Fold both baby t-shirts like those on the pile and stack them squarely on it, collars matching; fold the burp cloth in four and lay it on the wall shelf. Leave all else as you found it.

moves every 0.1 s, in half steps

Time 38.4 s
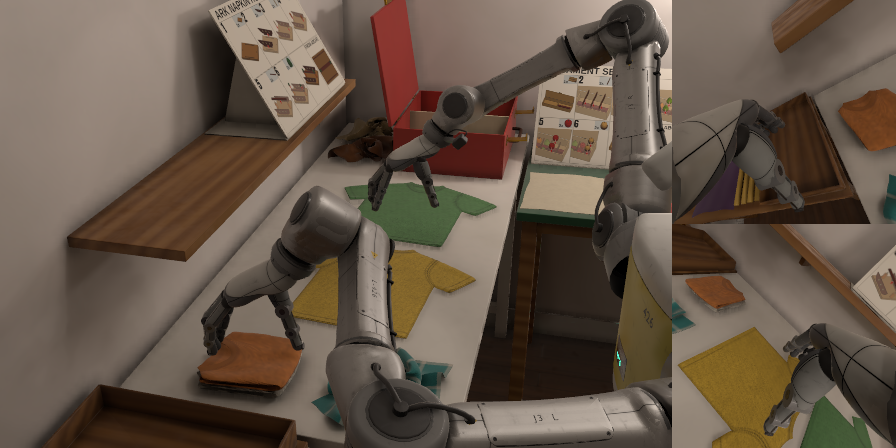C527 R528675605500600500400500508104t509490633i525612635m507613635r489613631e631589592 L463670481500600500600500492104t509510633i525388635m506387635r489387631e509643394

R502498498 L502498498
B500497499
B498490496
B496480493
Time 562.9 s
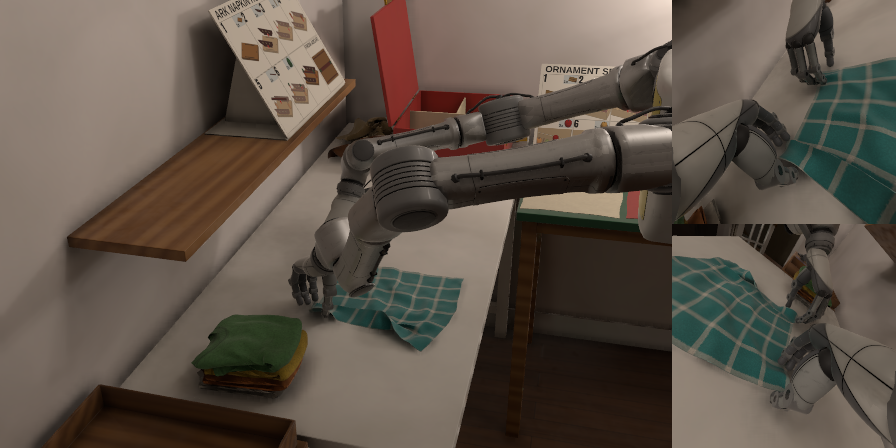C527 R496722631498600497457496410043t514521634i525580635m507580635r489581631e590649655 L481720583498600503554504416043t514479634i525420635m507420636r489419632e522617495

hold
R504490499 L504492501
R506482501 L504484501
R506472501 L502474500500502500500
R506466501 L502468500
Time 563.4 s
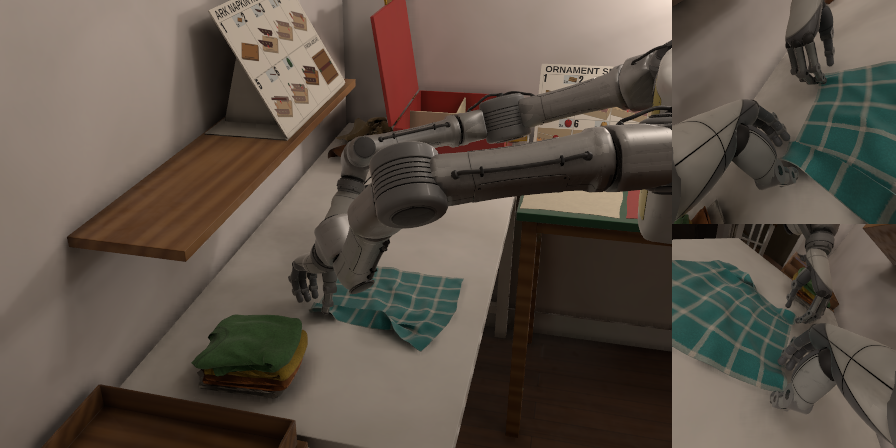C527 R497719631498600497457496410043t514521634i525580635m507580635r489581631e590648657 L482718583498600503553504415043t514479634i525420635m507420636r489419632e522615495

R504462499 L500464500500504500500
R506462501 L500466498
R506468501 L502470500500502500500
R504478501 L504478501500502500500
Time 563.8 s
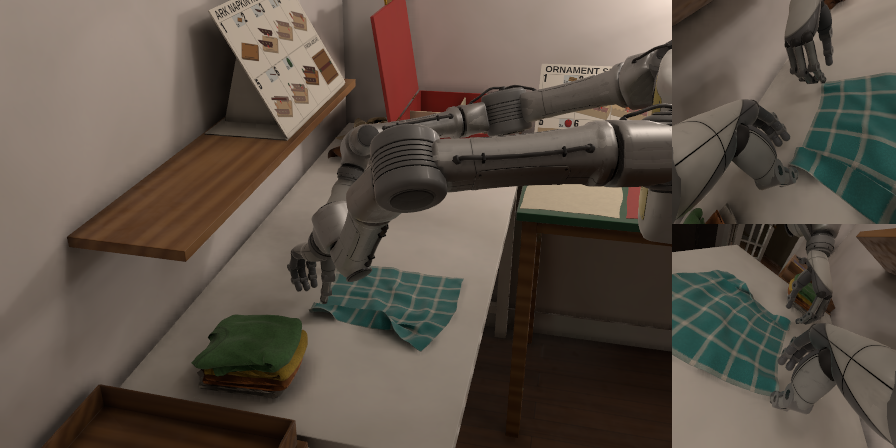C527 R497712631498600497457497410043t514521634i525580635m507580635r489581631e592646661 L481711583498600503552504414043t514479634i525420635m507420636r489419632e521609494

R504488501 L502486500
hold
hold
hold
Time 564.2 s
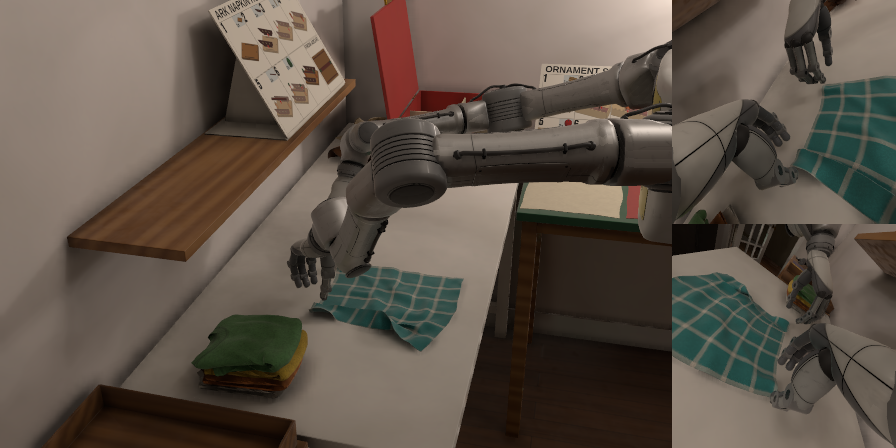C527 R497711631498600497457496410043t514521634i525580635m507580635r489581631e592645661 L481710583498600503551504414043t514479634i525420635m507420636r489419632e521607494

R515496492t500502500i500499500r500499500 L504498503500506500500t500499500m500501500r500501500
R529494484500498500500t500506499i500496499m500499500e514500518 L507498505500512500500t500494499i500502500m500502499
R544492474t500501500i500499500m500500501 L509498509500518500500t500499500i500501500m500501500
R555492468500498500500m500499500 L510498514500522500500
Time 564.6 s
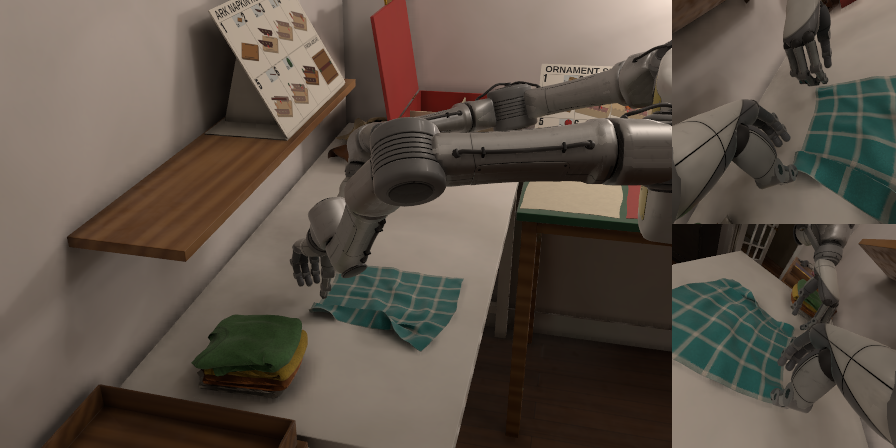C527 R503710628498600497458497409039t514524634i525578635m507580636r489580631e596645666 L482710585498600504543504410039t514476634i525421635m507421635r489420632e521607495

R562494460 L510498516500524500500
R561494458498496500500 L510496514500524500500
R557496456 L512498514500524500500
R557498456 L512498516500524500500
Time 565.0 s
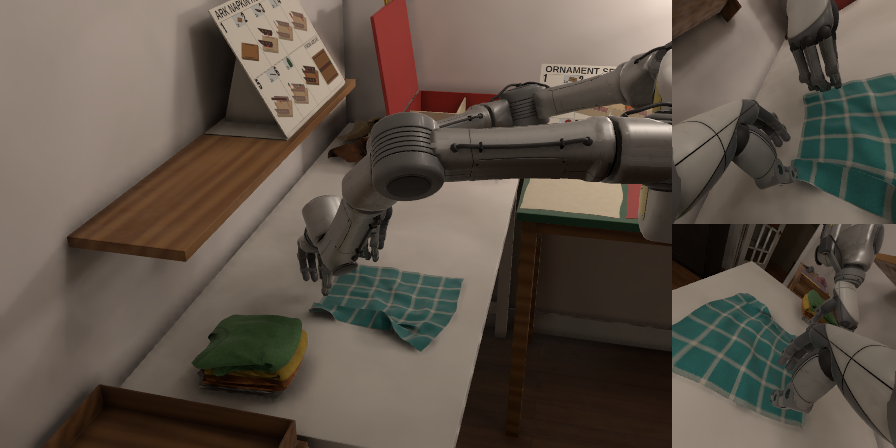C527 R515709619498600497460496409040t514523634i525579635m507579635r489580631e604648673 L484710588499600504526504403041t514477634i525421635m507421635r489420632e521607499

R555498455500496498500e520504515 L510500516500524500500
R555498453 L512498516500524500500
R552498451500496500500 L512498516500524500500
R552500449498496500500 L512498518500524500500
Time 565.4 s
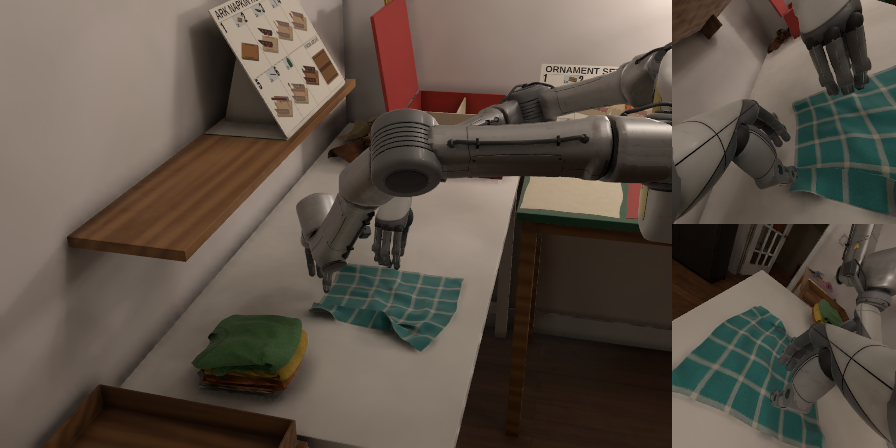C527 R526709609498600498462497408040t514523634i525579635m507579635r489580631e609649677 L486710592500600504509504400041t514477634i525421635m507421635r489420632e521607504

R552502449 L512500518500524500500
R548504448500498500500 L512504518500522500500
R544508448500496500500 L512508518500522500500
R544512444 L512512518500522500500
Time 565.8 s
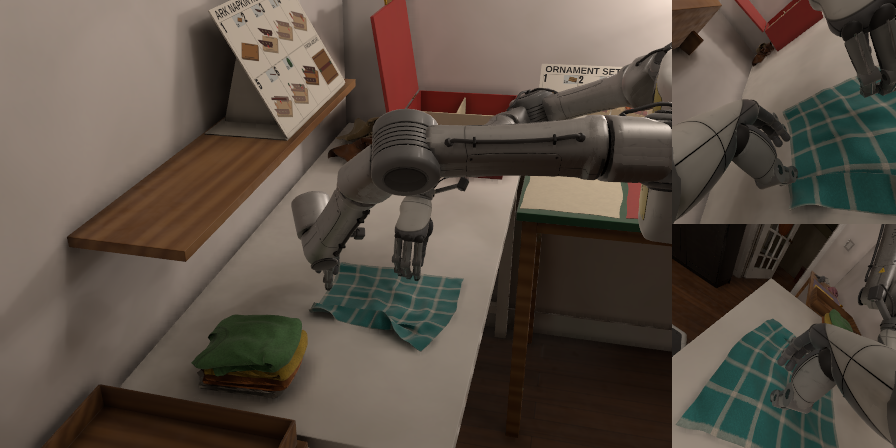C527 R535711599499600497464497407040t514523634i525579635m507579635r489580631e612653677 L488711596500600504492504400041t514477634i525421635m507421635r489420632e522609510

R543516443500496498500 L512514518500522500500
R539518443 L512516518498522500500
R537520441500496500500 L514518518498520500500
R534520444 L514516518500518500500
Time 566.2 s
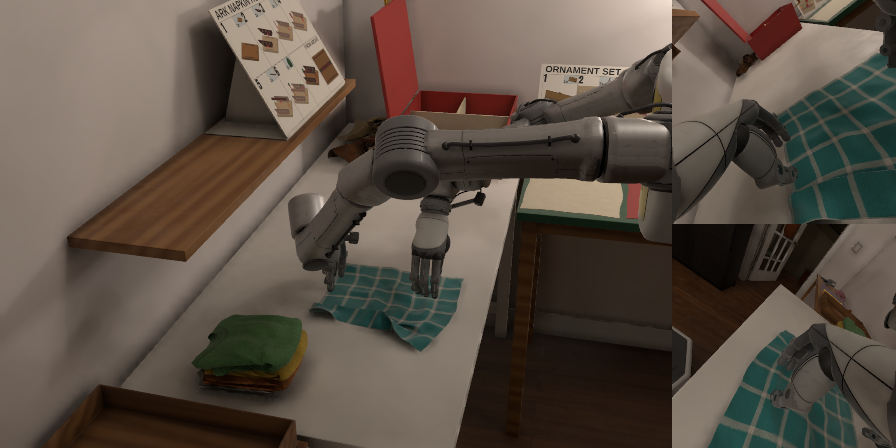C527 R543715587499600498466497406040t514523634i525579635m507579635r489580631e613659674 L490715600501600503477503403041t514477634i525421635m507421635r489420632e523614517

R529516452500498500500 L510514514500516500500e509540523
R521512465500498500500 L509510509500512502500e506536515
R511504481 L505506505e505524511
R505500493 Le503512510
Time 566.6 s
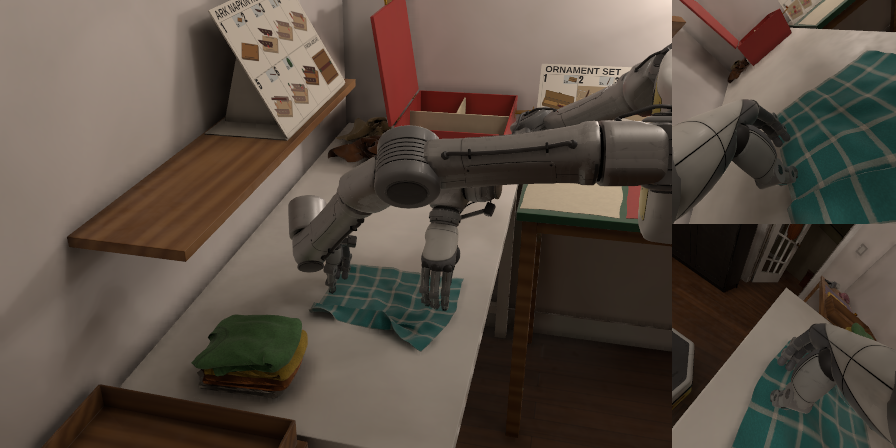C527 R546717581499600498467498406040t514523634i525579635m507579635r489580631e613663670 L491717601500600502470503405041t514477634i525421635m507421635r489420632e524619520

hold
L502498498500500500500
L502498498
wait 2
R500498500
hold
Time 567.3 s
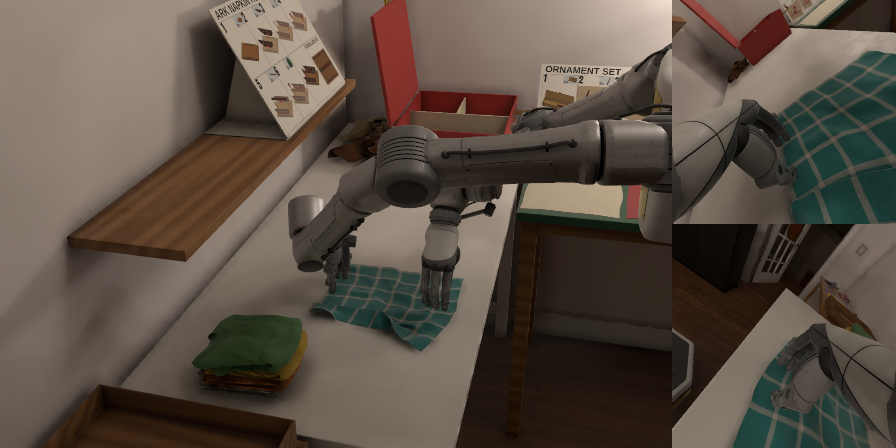C527 R546717581499600497467497406040t514523634i525579635m507579635r489580631e613663670 L491717602501600502470503405041t514477634i525421635m507421635r489420632e524619520

hold
hold
R502504498 L502502498
R502508498 L504506499
R502512498 L505512497
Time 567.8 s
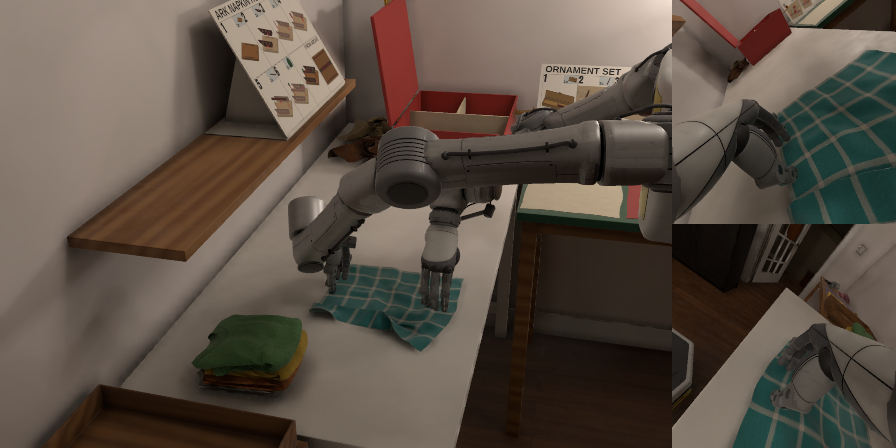C527 R546718581499600497467497406040t514523634i525579635m507579635r489580631e613663670 L491718602501600502470503405041t514477634i525421635m507421635r489420632e524620520

R502516498 L505516497
R502518498 L507518497
R502518498 L507516497
R502514498 L505512497
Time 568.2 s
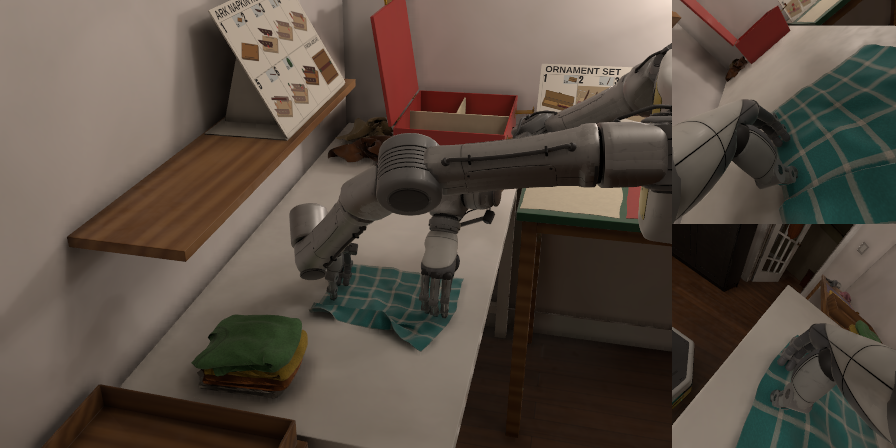C527 R546722581499600498467497406040t514523634i525579635m507579635r489580631e613665669 L492722601501600502470503405041t514477634i525421635m507421635r489420632e524623520

R502510498 L504508499
L504504499
hold
hold
Rt500501500i500498500m500499500r500499500 Lt500499500i500501500m500502500r500502500
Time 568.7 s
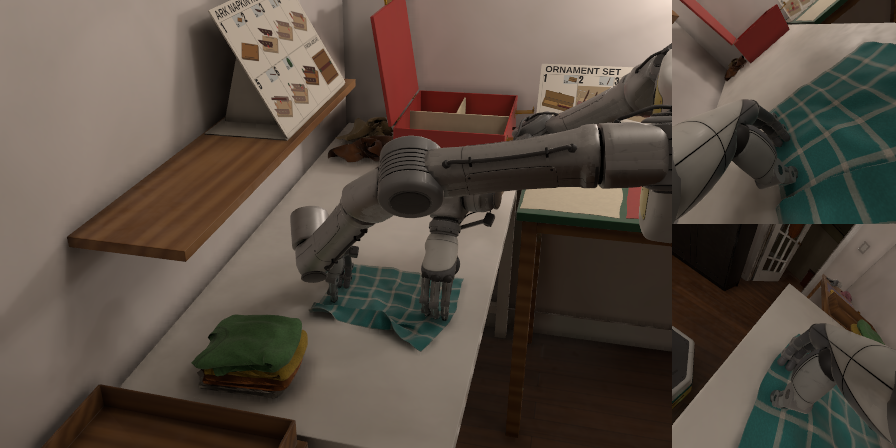C527 R546723581499600498467498406040t514523634i525579635m507579635r489580631e613666669 L492723601500600502470502405041t514478634i525421635m507421635r489420632e524624520

Rt501504500i500495500m500495500r500495500 Lt501496500i500504500m500505500r500505500
Lm500505500r500505500
Ri500495500m500495500r500495500 Lt501496500i500504500m500505500r500505500
Rt501504500i500495500m500495500r500495500 Lt501496500i500504500m500505500r500505500
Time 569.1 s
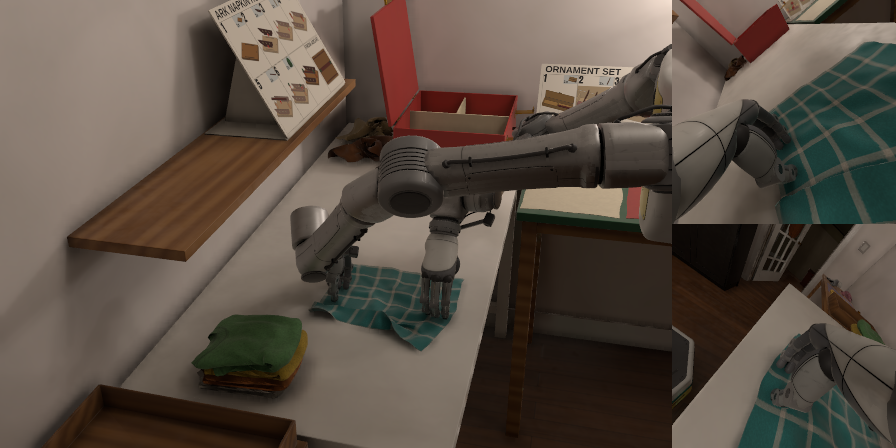C527 R546723581499600498467498406032t514525634i525573635m507573635r489574631e613666669 L492723601500600502470502405033t514475634i525425635m507427636r489426631e524624520

Ri500495500r500495500 Lt501496500i500504500m500505500r500505500
Rt501504500i500495500m500495500r500495500 Lt501495500i500504500m500506500r500505500
Rt501504500i500495500m500495500r500495500 Lt501495500i500504500m500506500r500505500
Rt501505500i500495500m500495500r500495500 Lt501495500i500504500m500506500r500506500
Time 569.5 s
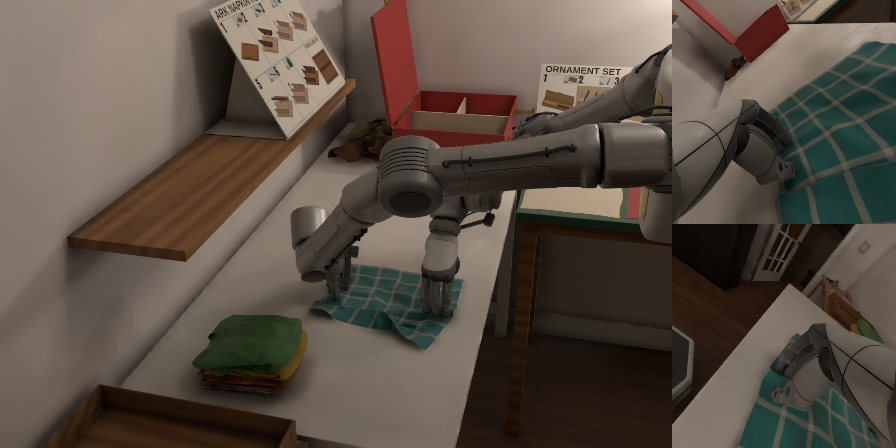C527 R546723581499600498467498406023t515527634i525567636m507567635r489568631e613666669 L492723601500600502470502405023t515471634i525431635m507434636r489433632e524624520

Rt501505500i500494500m500495500r500495500 Lt501495500i500504500m500506500r500506500
Rt501505500i500494500m500495500r500495500 Lt501495500i500504500m500506500r500506500
Rt501505500i500494500m500495500r500495500 Lt501495500i500504500m500506500r500506500
Rt501505500i500494500m500495500r500495500 Lt501494500i500504500m500506499r500506500
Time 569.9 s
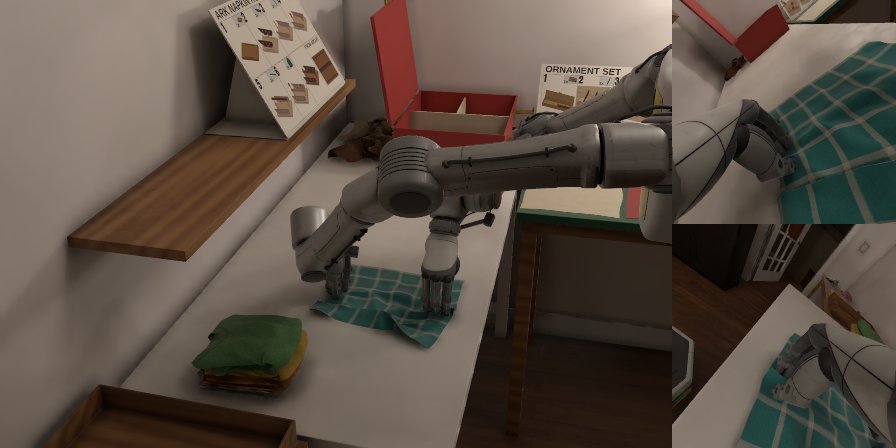C527 R546723581499600498467498406012t515532634i525560636m507561635r489561631e613666669 L492723601500600502470502405011t516466634i525436635m507442636r489441632e524624520

Rt501505500i500494500m500495500r500495500 Lt501494500i500505500m500506499r500506500
Rt501506500i500493499m500495500r500495500 Lt501494500i500505500m500506500r500506500
Rt501506500i500493498m500495500r500495500 Lt501494500i500505500r500505500
Rt501506500m500495500r500495500 Lt501493500i500505500
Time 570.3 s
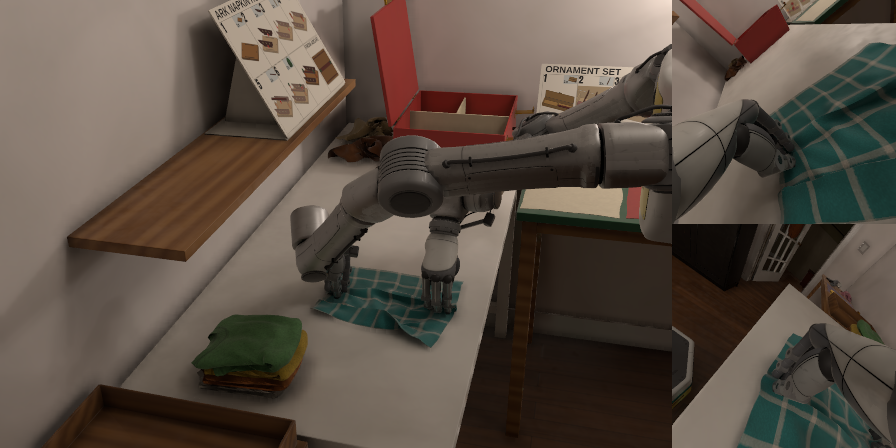C527 R546723581499600498467498406001t516537635i525553635m507555636r489555631e613666669 L492723601500600502470502405002t516462635i525442636m507447636r489448632e524623520

Rt501506500m500495500r500495500 Lt501492499i500505500
Rt501510497i498496498m500497498r500497500 Lt501497499i500505500
Rt503527490i496487494m499492495 Lt501496498i500504499
Rt505540480i493478489m498487492 Lt502479493i498508496m499507496
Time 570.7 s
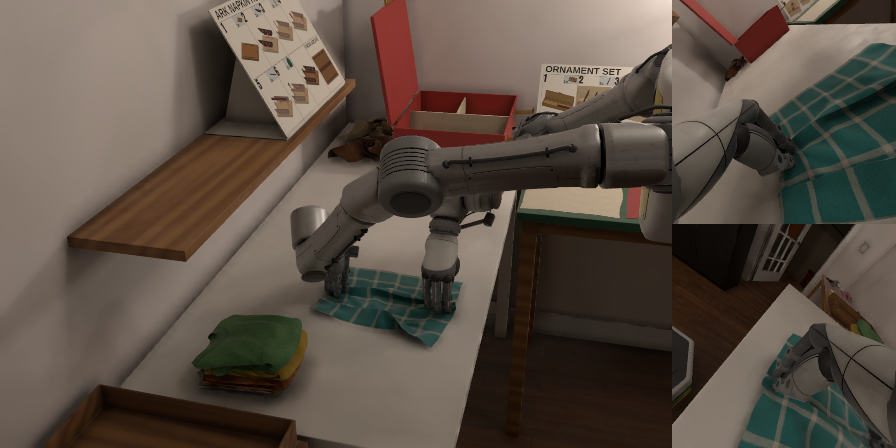C527 R546723581499600498467498406000t516538635i526553635m507555636r489551631e613666669 L492723601500600503470503405000t516462635i525446636m507447636r489449632e524624520

Rt506543477i492476488m498485492 Lt505464485i496515492m499511494
Rt506543477i492477488 Lt506454476i495520489m498515492
Rt506543477 Lt506456476
Rt506544477 Lt506457476
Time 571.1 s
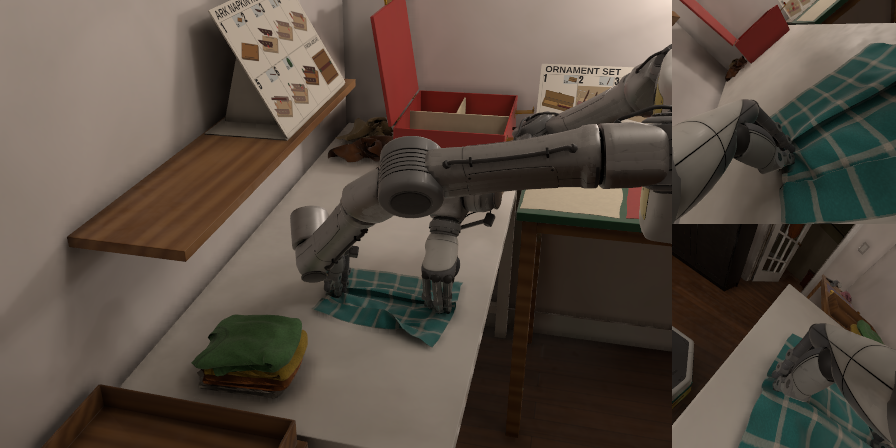C527 R546723580499600498467497406000t517539635i525551635m509555636r489551631e613666669 L492723601500600503470503405000t517457635i524446635m508446637r489449632e524624520

Rt506544477 Lt506457476i495522488
Rt506544477m496484492 Lt506458476
Rt506544477 Lt506459477
Rt506544477 Lt506459477
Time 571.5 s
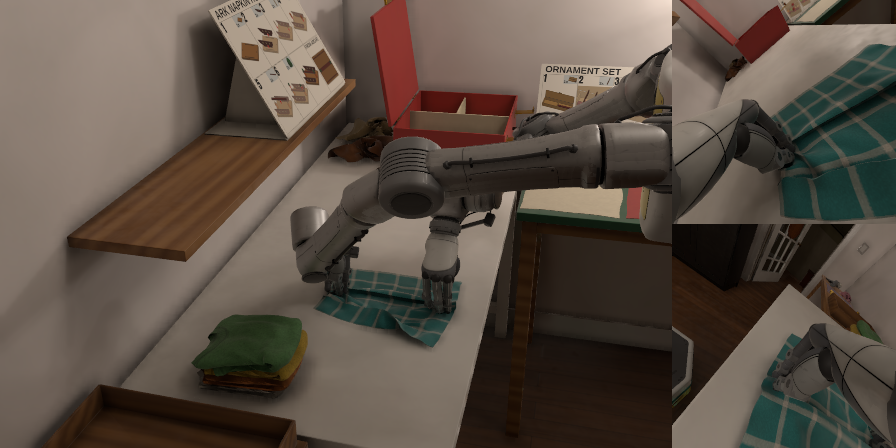C527 R546723580499600497467497406000t517539635i525551635m509555636r489551631e613666669 L492723601500600503470503405000t518455634i525445635m508446636r489449632e524624520

Rt506544477 Lt505460477
Rt506544477 Lt506460477
Rt506544477 Lt506460477
Rt506544477 Lt506460477
R502498500t506544477 L502498498t506460477
R502490500t506544477 L502488498t506460477
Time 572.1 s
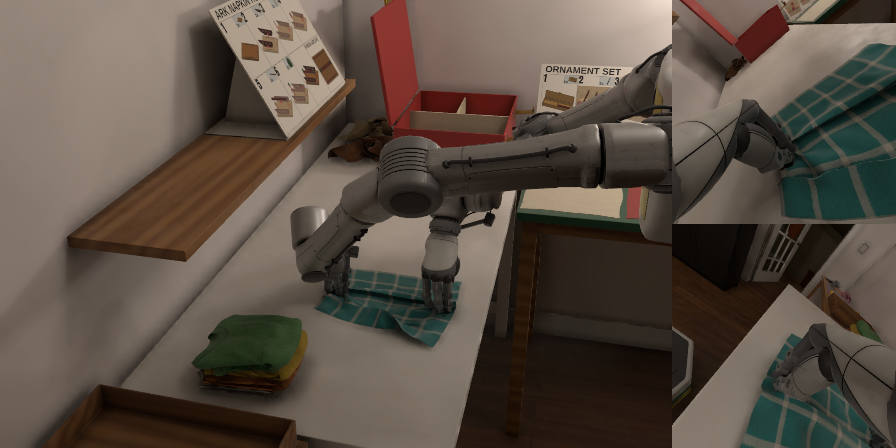C527 R546723581499600498467497406000t517539635i525551635m509555637r489551631e614666669 L492723601500600502470503405000t518455634i525445635m508446636r489449632e524623520

R502476500t506544477 L502476498t506460477
R502462498t506544477 L502462498t505460477
R502454498t506544477 L502452498t505460477
R502454500t506544477 L504450499t505460477
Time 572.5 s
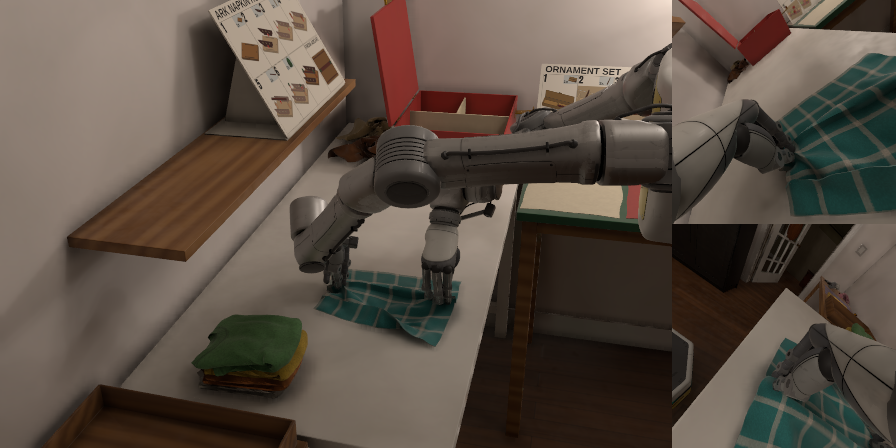C527 R546716581499600498467497406000t517539635i525551635m509555637r489551631e612663670 L492716601500600502470502405000t518455634i525445635m508446637r489449632e523617518

R502454500t506544477 L502452500t505460477
R502454498t506544477 L500454498t505460477
R503454496t506544477 L501454496t505460477
R503454496t506544477 L499454494t505460477
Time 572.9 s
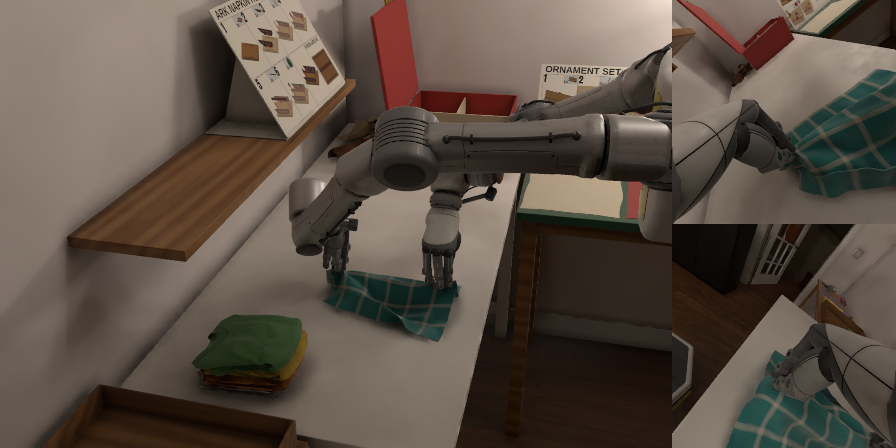C527 R546708581499600497467497406000t517539635i525551635m509555637r489551631e610658672 L492708601500600502470502405000t518455634i525445635m508446637r489449632e523609517

R503454496t506544477 L499454492t505460477
R503454496t506544477 L499454492t505460477
R501454496t506544477 L499454492t505460477
R501454496t506544477 L499454492t505460477
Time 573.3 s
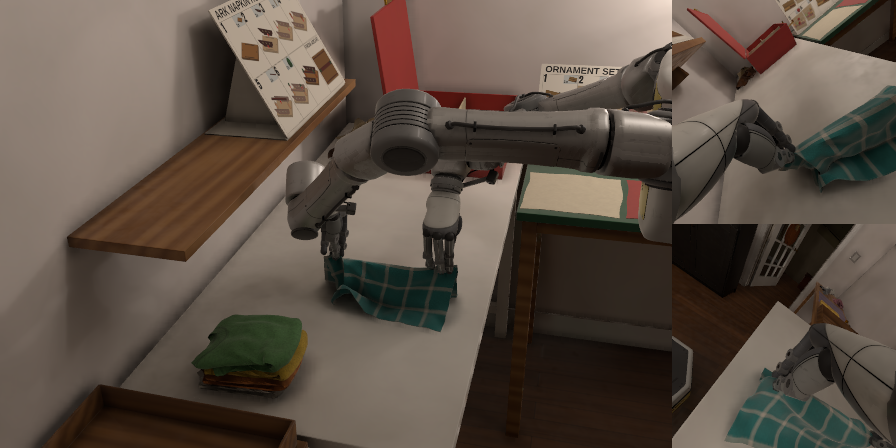C527 R546698580499600498467497406000t517539635i525551635m509555637r489551631e608654673 L491698599500600503470503405000t518455634i525445635m508446637r489449632e522602514

R501456494t506544477 L501454490t505460477
R501456492t506544477 L500454488t505460477e500482486
R501456492t506544477 L498454488t505460477
R499454492t506544477 L496456485500498498500t505460477
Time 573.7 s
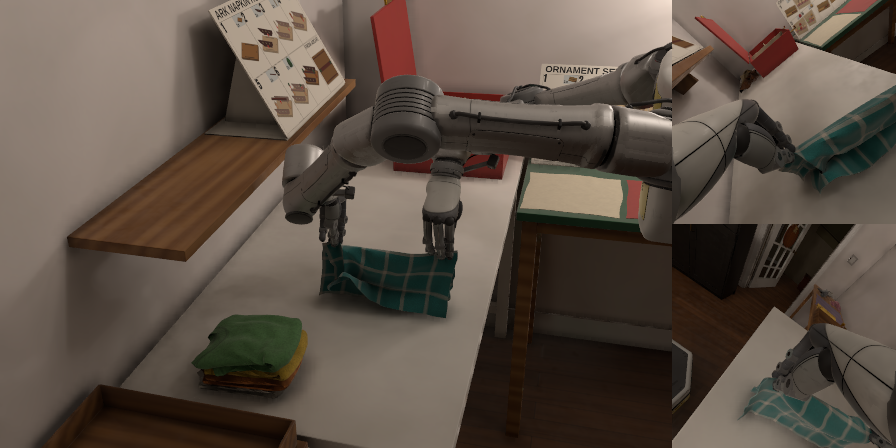C527 R546689579499600498467497406000t517539635i525551635m509555637r489551631e605649674 L491689597500600502470502405000t518455634i525445635m508446637r489449632e523596511

R499454490t506544477 L498454486t505460477
R500456488t506544477 L498456486t505460477
R500462488498500500500t506544477 L498460488502498500500t505460477
R499470492t506544477 L500470488t505460477
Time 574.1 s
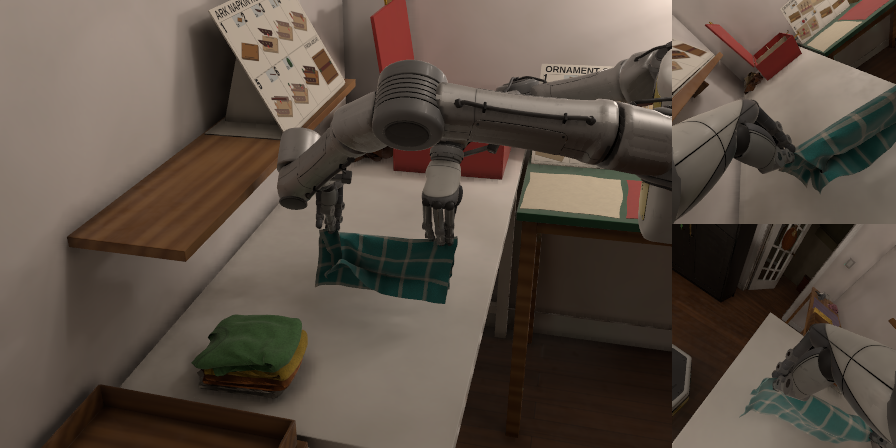C527 R545680577499600497467497406000t517539635i525551635m509555637r489551631e602644673 L490680594501600503471503404000t518455634i525445635m508446637r489449632e523590507

R501482494t506544477 L501480492t505460477
R502490498t506544477 Lt505460477
Rt506544477 Lt505460477
Rt506544477 Lt505460477
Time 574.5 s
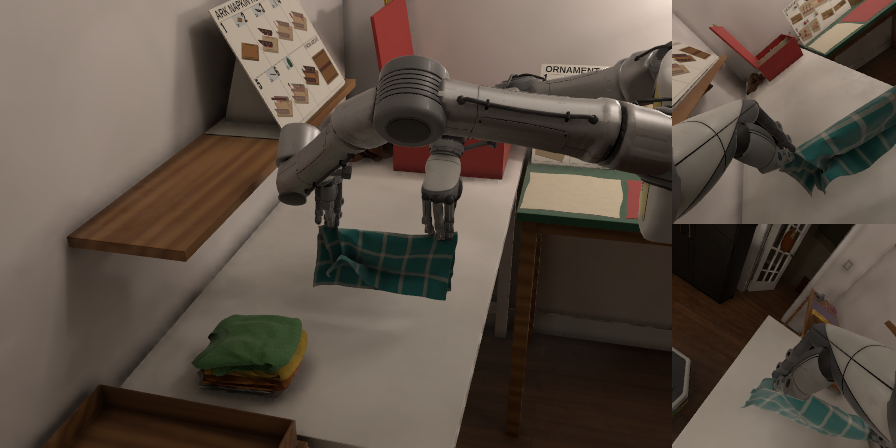C527 R545678576499600497467497406000t517539635i525551635m509555637r489551631e601643673 L490678593501600504472504404000t518455634i525445635m508446637r489449632e524588506

R502500498t506544477 L502498498t505460477
Rt506544477 Lt505460477
Rt506544477 Lt505460477
Rt506544477 L502498498t505460477
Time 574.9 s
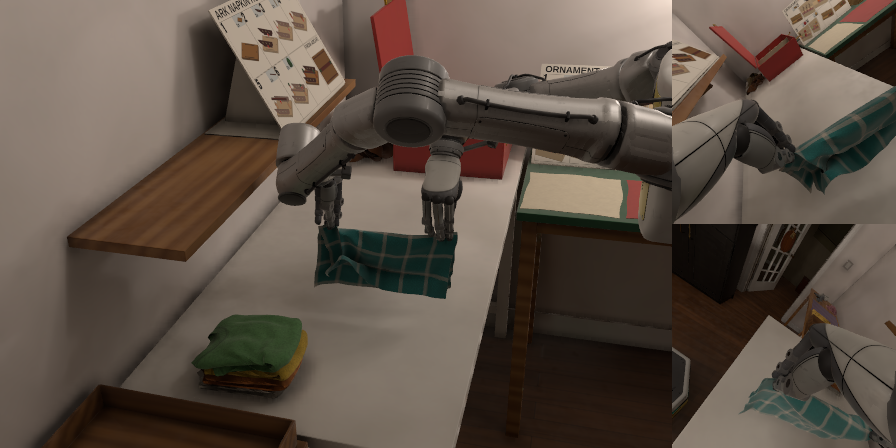C527 R545678576499600497467497406000t517539635i525551635m509555637r489551631e601643673 L489678593501600504472504404000t518455634i525445635m508446637r489449632e524588506

R502500498t506544477 Lt505460477
Rt506544477 Lt505460477
Rt506544477 Lt505460477
Rt506544477 Lt505460477
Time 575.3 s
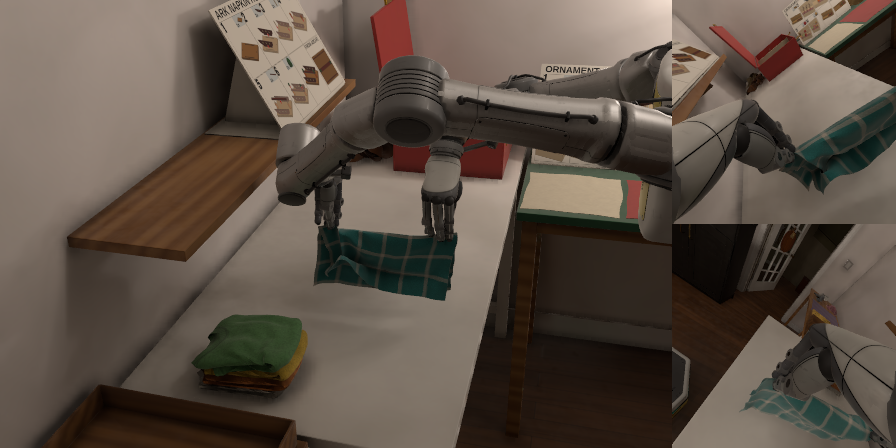C527 R545678576499600497467497406000t517539635i525551635m509555637r489551631e601643673 L489678593501600504472504404000t518455634i525445635m508446637r489449632e524588506

Rt506544477 Lt505460477
Rt506544477 Lt505460477
Rt506544477 Lt505460477
Rt506544477 Lt505460477
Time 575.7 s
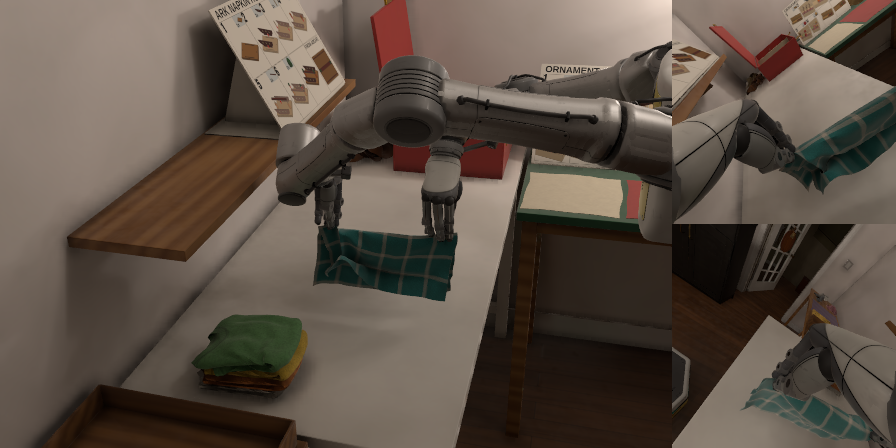C527 R545678576499600497467497406000t517539635i525551635m509555637r489551631e601643673 L489678593501600504472504404000t518455634i525445635m508446637r489449632e524588506

Rt506544477 Lt505460477
Rt506544477 Lt505460477
Rt506544477 Lt505460477
Rt506544477 Lt505460477
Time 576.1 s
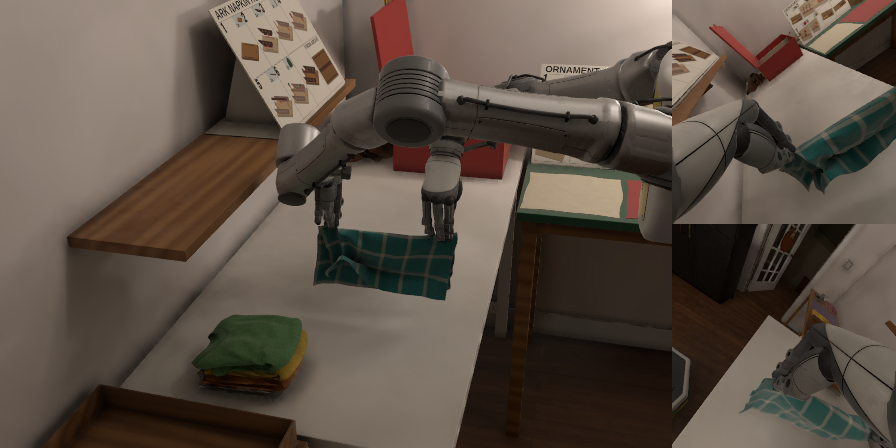C527 R545678576499600497467497406000t517539635i525551635m509555637r489551631e601643673 L489678593501600504472504404000t518455634i525445635m508446637r489449632e524588506

Rt506544477 Lt505460477
Rt506544477 Lt505460477
R503500496t506544477 L503498494t505460477
R502502486t506544477 L502500484t505460477
R500506472t506544477 L500506472t505460477
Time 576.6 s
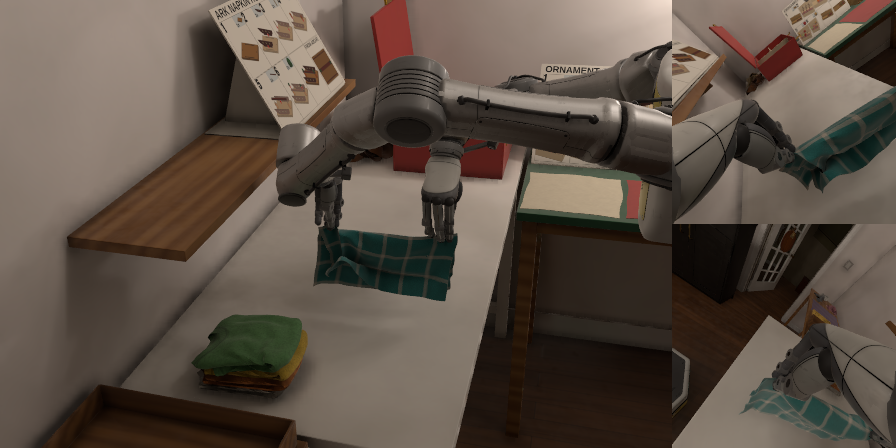C527 R545678575499600497467496406000t517539635i525551635m509555637r489551631e600644672 L490678592501600503472504404000t518455634i525445635m508446637r489449632e524588504

R498514459t506544477 L498514459t505460477
R496524459t506544477 L496524459t505460477
R498534469500500502500t506544477 L496536469t505460477
R500544484498500502500t506544477 L500544484496500501500t505460477
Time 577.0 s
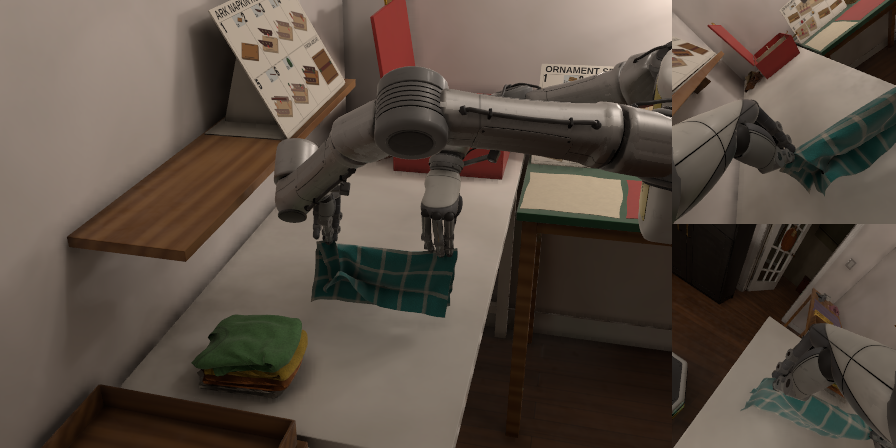C527 R544683567499600497467497406000t517539635i525551635m509555637r489551631e597647666 L488683584501600504472504404000t518455634i525445635m508446637r489449632e523591499

R503550496493500503500t506544477 L503548496493498503500t505460477
R506548511491500505500t506544477 L506546511492496503500t505460477
R514538528489500505500t506544477 L512538526492496503500t505460477
R516530541492500503500t506544477 L516528541493498503500t505460477
